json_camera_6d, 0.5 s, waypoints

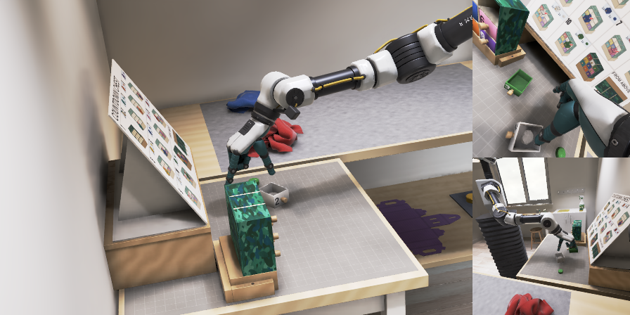R 31 47 1623, 11 91 40, -91 25 -33, 71, tips 15 -12 123, 15 104 124, 7 44 74, -10 40 66, -21 39 60. Base. Camera 772, -11 -91 -40
{"arm": {"position": [0.031, 0.047, 1.623], "rotation": [0.402, 0.330, -0.854, -0.909, 0.253, -0.330], "gripper": 0.071, "thumb": [0.015, -0.012, 0.123], "index": [0.015, 0.104, 0.124], "middle": [0.007, 0.044, 0.074], "ring": [-0.010, 0.040, 0.066], "little": [-0.021, 0.039, 0.060]}, "base": [0.000, 0.000, 0.000]}

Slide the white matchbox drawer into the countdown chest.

{"arm": {"position": [0.047, 0.046, 1.623], "rotation": [0.467, 0.435, -0.770, -0.883, 0.272, -0.382], "gripper": 0.062, "thumb": [0.015, -0.006, 0.124], "index": [0.015, 0.099, 0.126], "middle": [0.007, 0.044, 0.074], "ring": [-0.010, 0.040, 0.067], "little": [-0.021, 0.039, 0.060]}, "base": [0.000, 0.000, 0.000]}
